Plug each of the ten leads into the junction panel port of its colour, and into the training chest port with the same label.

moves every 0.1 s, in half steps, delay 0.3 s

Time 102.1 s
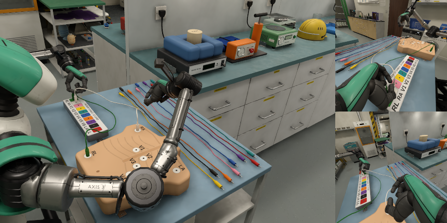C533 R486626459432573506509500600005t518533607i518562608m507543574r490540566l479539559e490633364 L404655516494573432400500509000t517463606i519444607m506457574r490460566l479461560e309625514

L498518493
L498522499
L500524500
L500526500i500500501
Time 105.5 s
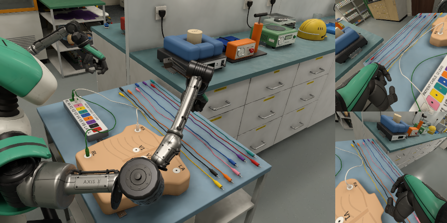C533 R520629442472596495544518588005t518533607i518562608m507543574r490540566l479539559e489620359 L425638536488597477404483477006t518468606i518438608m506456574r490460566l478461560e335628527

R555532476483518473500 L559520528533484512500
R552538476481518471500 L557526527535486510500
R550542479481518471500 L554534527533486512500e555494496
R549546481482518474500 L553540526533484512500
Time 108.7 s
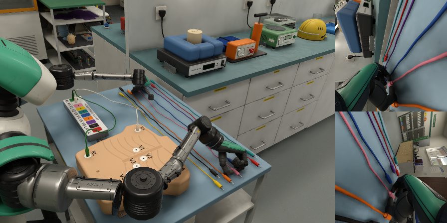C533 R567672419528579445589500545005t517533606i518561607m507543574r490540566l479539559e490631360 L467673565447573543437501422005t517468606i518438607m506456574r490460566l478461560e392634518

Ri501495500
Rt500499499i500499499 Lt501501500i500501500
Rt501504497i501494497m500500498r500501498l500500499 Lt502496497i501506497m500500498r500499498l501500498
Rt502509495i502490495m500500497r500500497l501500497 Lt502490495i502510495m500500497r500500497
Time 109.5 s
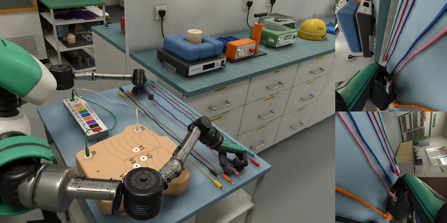C533 R567672419528579445589500545000t518535606i518558607m507543572r490540565l479539558e490631360 L467673565447573543437501422001t517464605i518441607m506456573r490460564l479461558e392634519

Rm500500497r500500497l500500498 Lm500500497r500500497l500500498
hold
Rm500500497r500501497l500501498 Lm500500497r499499498l500499498
R496492502502498504500e500488497 L500494497496502499500
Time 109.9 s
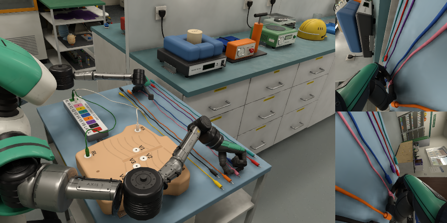C533 R567672419528579445589500545000t518536606i518558608m507543568r490540561l479540555e490631360 L467673565447573543437501422000t517464605i518441607m507456569r491460560l479461555e392634519

R494474505505494511500 L500476493488506496500m500500497r500499498l500499498
R491458506509490514500t501510495i502490494m500501498r499501499l500501499 L500460490483508493500m500499498
R488454503511490515500t500506497i501494496 L497454488483508493500t501492496i502509496m500499498r500499499l500499498
R482454504511490515500t500505498i501494497m500501499r500501499l500501499 L492454484481508491500t501495498i501506498r499499499
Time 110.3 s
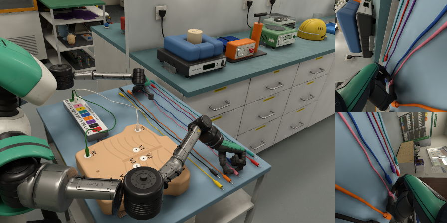C533 R566670419526581447588502547000t518535606i518558608m507543564r490541557l479541552e490629359 L467672564449576541436498423000t517464606i518441608m507456565r490459557l478459552e390633519

R475456507511490515500m500501499r500501499l500500499 L487458481480510490500i501506497r499499499
R466458510513488519500 L479460475478510489500r500498499
R457458508515486521500r500501499 L471460469475510490500
R449456509516486522500t501506497 L463460466474512488500t500494497i501506497r500499500
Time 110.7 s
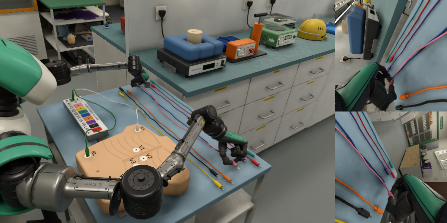C533 R562661421520588456584508554001t517535606i518558608m507545563r490542556l478542551e490626356 L466663561457584533431493428001t518465606i518442608m507455563r490458556l478458551e385630522

R441458509515486523500t501507496i502492495 L458462462474514488500t501492496i502508496e441492519
R437458511514486525500t501509495i502491494 L455464460472514487500t501491495i502509495
R437458511516486526500t501510495i502490494 L453462459471512489500t501489494i502510494
R439460510517484525500t501511494i502489493 L453464459471512489500t501488493i502511493
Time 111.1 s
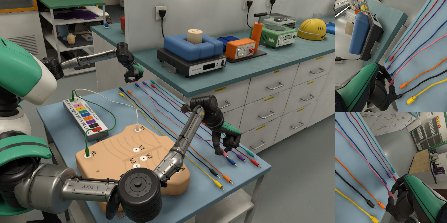C533 R553653423511594467577513562001t517535606i518558608m507545562r490543556l478542551e489624353 L460655554466591522424487436001t518465606i518442608m507455563r490457556l478458550e377629525

R440462508517484525500t501512493i502488492e496490485 L453466459469514488500t501487493i502512493
R440466508516486526500e495492484 L453468459469514488500
R438470507516486526500t501513493i502487492 L453470459472514487500i500513492
R438478507517484525500i503487492 L452474457472512487500
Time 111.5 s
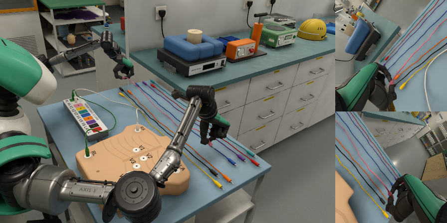C533 R539645426497598479566518573001t518535606i519558608m507545562r490543556l478542550e488623349 L451648544476597506417483447000t518464606i521442608m507455563r490457556l478458550e365629528

R440482504517484525500 L451476459469512488500
R440488501516486526500 L449478458469514488500
R440492501516486526500 L449482458471514489500e436498493
R440500501517484525500 L447486457471514489500
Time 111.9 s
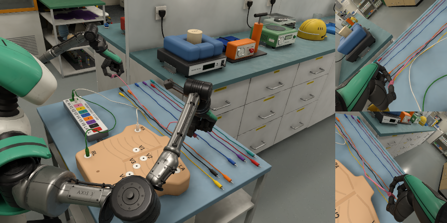C533 R524639428479597491552519583000t516537605i519557608m507545562r490543556l478542550e487623345 L439641533487598485410482461001t517464606i518442608m507455563r490457556l478458550e350630529

R440504498517484525500 L447488457469514488500
R441508496516486526500 L446492455469514488500
R441508496516486526500 L445492457471514486500
R441510496517484525500 L445492457471512486500
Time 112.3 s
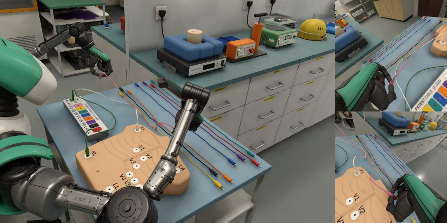C533 R510638429463593499539517591000t516537605i518557608m507545562r490543556l478542550e486626339 L428637523493594466405484474001t517464606i518442608m507455563r490457556l478458550e335630527

R442512498517484525500t503511495 L445494457471512489500
R447514498517486525500 L442500458471514489500
R453516500515486523500e488512476 L441508459472514487500
R457520501513488522500 L451528469474512488500e438480452
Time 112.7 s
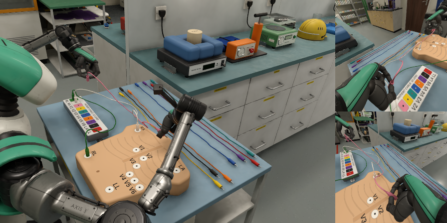C533 R496640428446584504525511596000t517537605i518557608m507545562r490543556l478542550e483631334 L417635513498585448402489486001t517464606i518442608m507455563r490457556l478458550e318626520

R460524503513488519500t502509496i502490494 L467554481477510491500
R465526504511490515500t501505498i501493496 L485568494480508493500t503487493
R469524505506492512500t501504498i501494496 L499572502486506495500t503488493i503512492
R470520503506496509500 L505562506491504496500t503487492i503513492
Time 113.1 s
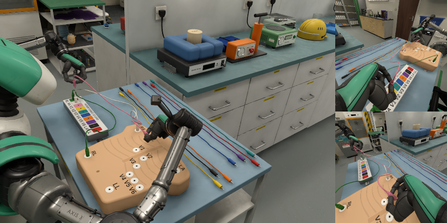C533 R486644429433574507515504599000t517536606i518557608m507545562r490543556l478542550e481633329 L406640505500574433400497497001t517464606i518442608m507455563r490457556l478458550e305621510

R469518502505496506500 L510552507494504498500t501487493
R476512500 L506532505i495511493
L503512502498500499500t502489494i494510494
Lt503492496i493507496
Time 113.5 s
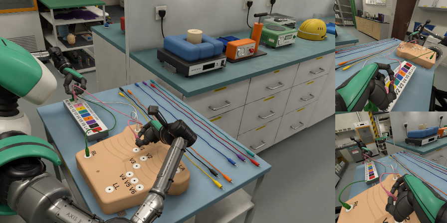C533 R480648430428569507511500599001t518535606i518557607m507545562r490543556l478542550e480635328 L407653505499569427400499500000t517463605i527444608m507455563r490457556l478458550e305622510

R500500500 Lt504491495i495510494
Lt504489494i500513492
Lt503487493i502514491
hold
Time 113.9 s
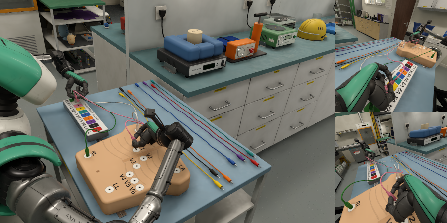C533 R478649430427568507510500600001t518535606i518557607m507545562r490543556l478542550e479636327 L408655506499568427400500501000t515463605i520442609m507455562r490457556l478458550e306622511

Lt502489495i502512493
Lt502494498i500508496
Li501507496
hold
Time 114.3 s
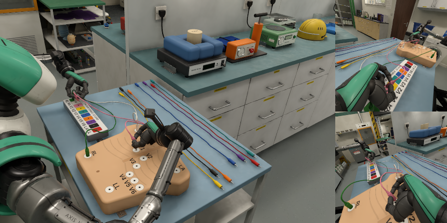C533 R478649430427568507510500600001t518535606i518557607m507545562r490543556l478542550e479636327 L408655506499568427400500501000t516463605i519442609m507455562r490457556l478458550e306622511

hold
hold
R499500502500500503500 L500502500497500500500
R497502500501500506500 L500502500494500501500
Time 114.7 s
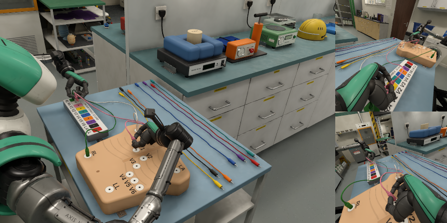C533 R478649430427568507510500600001t518535606i518557607m507545562r490543556l478542550e479636327 L408655506499568427400500501000t517464606i518442609m507455562r490457556l478458550e306622511

R497504500502498507500 L500502500492498501500
R497504500502498507500 L498504499490498500500
R496502502502498507500 L498504499490500500500t502492496i502508495
R496502502502498507500 L500504497492500501500t502491495i502510494
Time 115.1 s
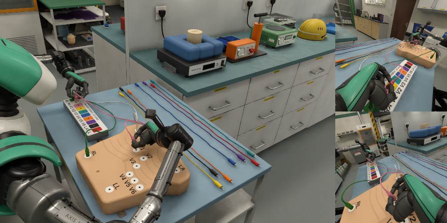C533 R477649430426566507509499600001t518535606i518557607m507545562r490543556l478542550e479636327 L408655506499566425400500501000t517464606i518442609m507455562r490457556l478458550e307623512

R496504502502498507500 L501504498492500501500t502489495i502511494
R496504502502498507500 L498502499492498501500t502488494i502512493
R496502502502498507500 L498502499490498500500t502487493i502513492
R497504500504498505500 L498504499490500500500t502487493
